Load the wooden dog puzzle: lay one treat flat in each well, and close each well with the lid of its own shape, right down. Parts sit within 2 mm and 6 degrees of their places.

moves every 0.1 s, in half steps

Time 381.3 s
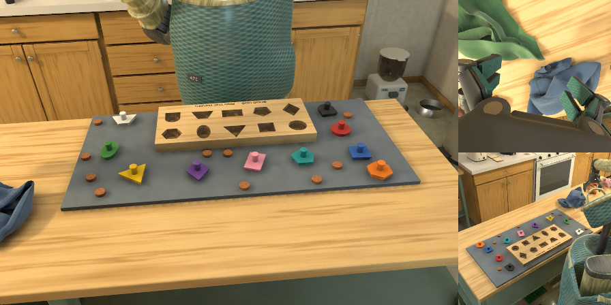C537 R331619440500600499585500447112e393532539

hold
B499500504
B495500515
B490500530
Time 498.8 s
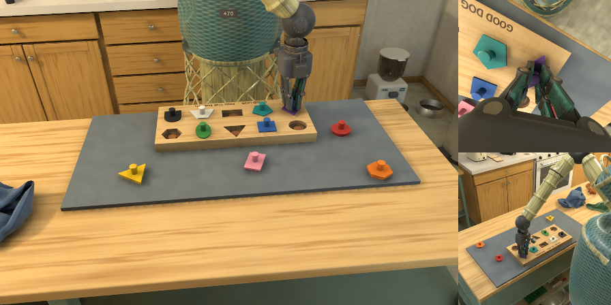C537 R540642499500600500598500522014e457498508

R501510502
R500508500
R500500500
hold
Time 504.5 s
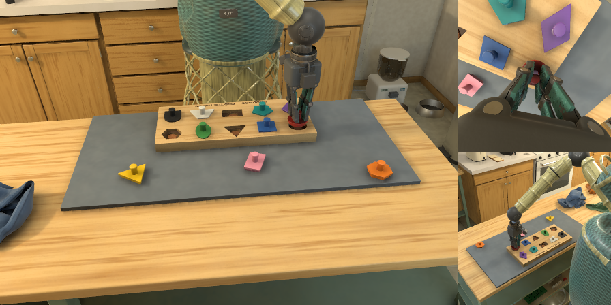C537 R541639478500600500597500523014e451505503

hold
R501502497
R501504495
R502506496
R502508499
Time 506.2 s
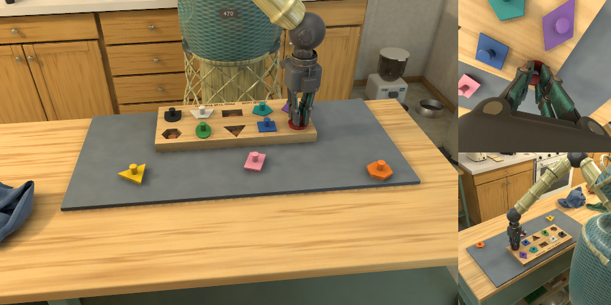C537 R542641477500600500597500523014e453506502

hold
R500502500
hold
hold
R500502500
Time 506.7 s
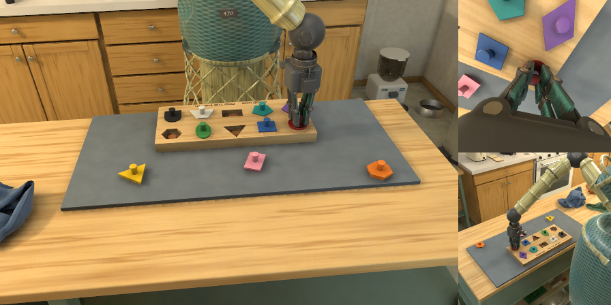C537 R542642477500600500597500523014e453507502

R500506500
R500508500
R500508500
R500506500
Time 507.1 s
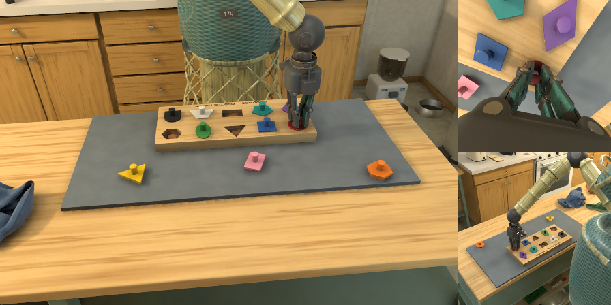C537 R541643477500600500597500523014e454507502

R500500500
hold
hold
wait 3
R500500500500500500522
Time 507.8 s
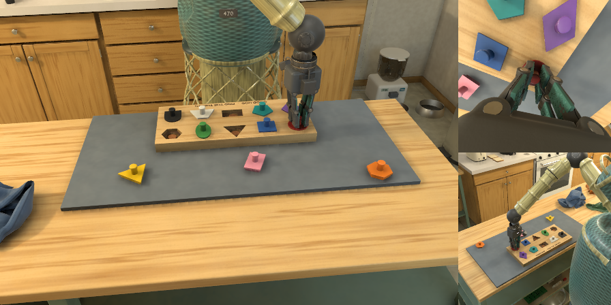C537 R541643477500600500597500523014e454507502

hold
hold
hold
hold
hold
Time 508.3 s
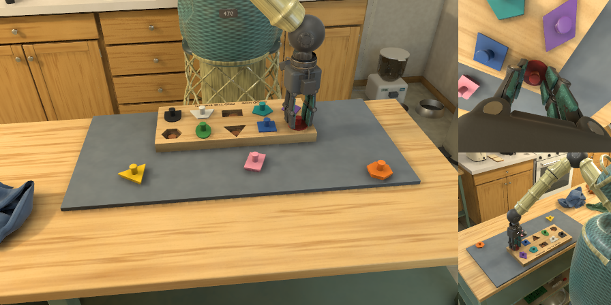C537 R541643477500600500597500523037e454507502

R502476499
R506448494
R518422480e485476514
R532414464500500500514e493486509
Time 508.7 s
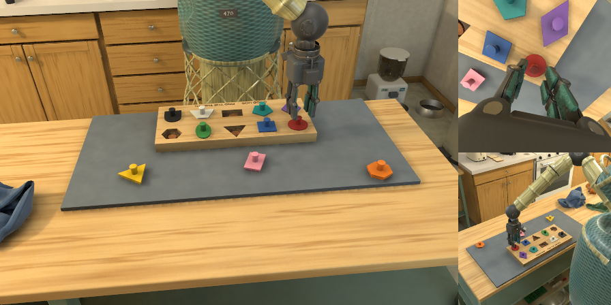C537 R542635476500600500597500523037e452503504

R548430441e515506498
R564454424e537526487
R573480416e557546478
R577500414e566558474
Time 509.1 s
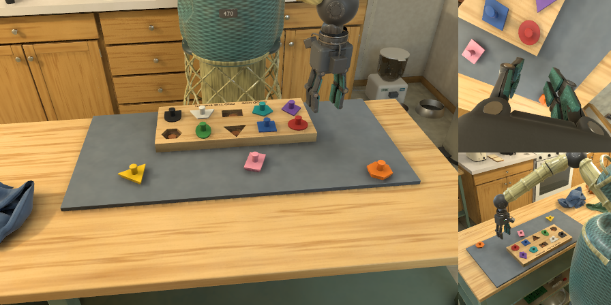C537 R556622461500600500597500523050e458508502

R575518415e572570473
R573528416e576578475
R572538417e581584479
R572544417e584590485
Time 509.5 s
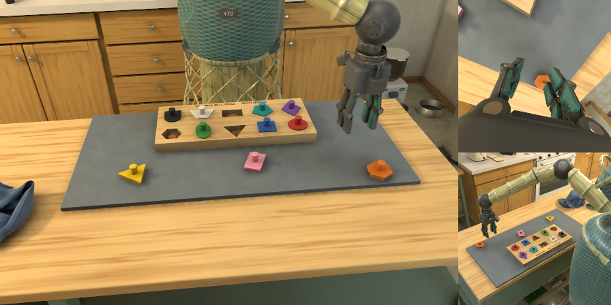C537 R569625445500600501597500523051e474524497

R569552421e586600488
R563558427e586604495
R549556445e570590500
R534546463e544574499
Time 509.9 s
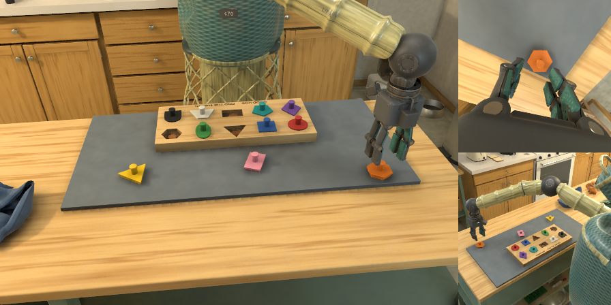C537 R584638428500600501597500523051e491546495

R516526484e520544495
R504510495
hold
R500500500
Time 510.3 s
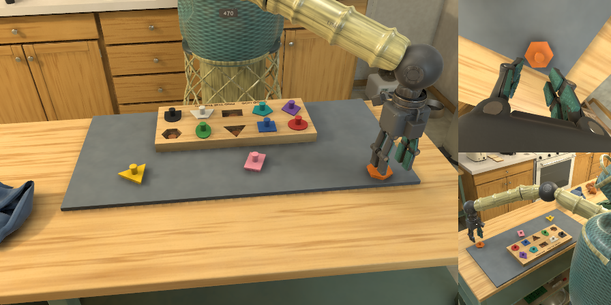C537 R586641425500600500597500523051e494551495

R500504504498500501486
R494520525
R488534547
R490532541
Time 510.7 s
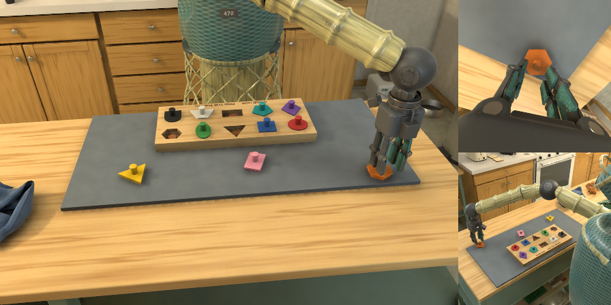C537 R585645430500600499597500523037e491548494

R495522519
R500512504
R501506502
hold
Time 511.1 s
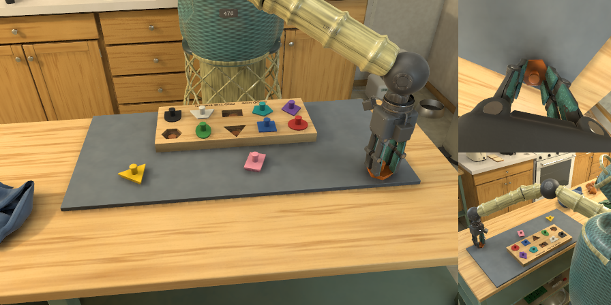C537 R585648433500600499597500523037e490548494

R498498501500500500473
hold
hold
hold
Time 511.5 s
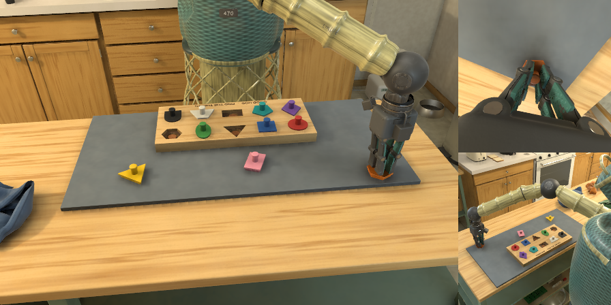C537 R585648433500600499597500523014e490548494

hold
hold
R492482502500498500505
R478464506e469470495
R448448515500494500500
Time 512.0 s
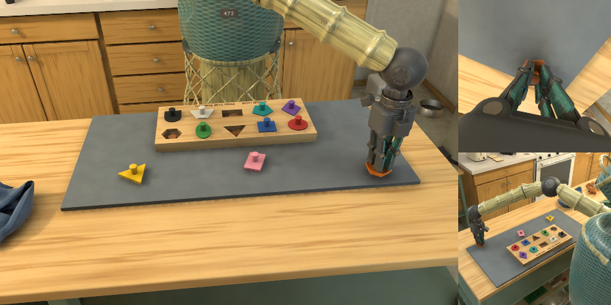C537 R583644433500600499597501524014e487544494

R419446525502490499500
R403450528502488499500e396426495
R396460532503486501500e391436498
R394468533503486501500e394442503
